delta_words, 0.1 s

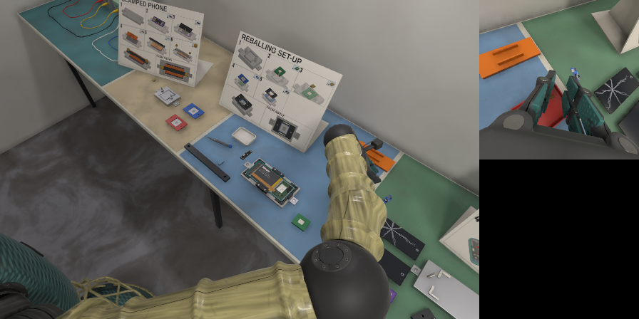R 414 783 495, 63 78 -1, -3 0 -100, 23. Base. Camera 856, -1 81 58, 100 1 0

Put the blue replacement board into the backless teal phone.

R right 25 up 6 near 18 tipnear 1 cw 19 tipleft 4 open 8 B500500500
